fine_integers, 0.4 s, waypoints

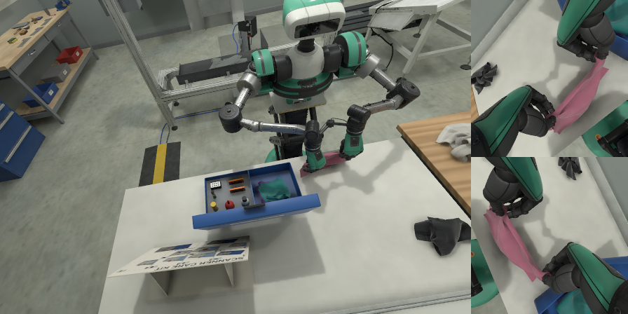R 433 -77 947, -36 -22 -90, 78 46 -43, 0, tips 15 37 124, 21 49 125, 4 48 125, -13 47 122, -28 49 109. L 400 83 948, -41 5 -91, -90 10 42, 0, tips 16 -41 123, 21 -55 125, 4 -55 125, -12 -51 122, -27 -53 109. Base. Camera 974 -364 1781, -62 -4 -78, 12 98 -14
43296,-7664,94736,-14298,-24954,5642,0,1473,3718,12445,2090,4913,12525,378,4752,12476,-1253,4724,12184,-2771,4903,10937,40004,8286,94758,18759,-21053,-4576,0,1559,-4093,12271,2092,-5542,12459,401,-5501,12456,-1240,-5106,12181,-2750,-5300,10918,0,0,0

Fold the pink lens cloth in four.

46048,-7059,93841,-14381,-25083,5305,58,1665,5231,11868,1996,4050,12204,451,4426,12300,-1252,4797,12182,-2757,4945,10937,42796,8817,93884,18941,-21214,-4281,0,1654,-4921,11957,2050,-4937,12241,416,-5235,12344,-1242,-5192,12183,-2753,-5294,10919,-34,-2,3
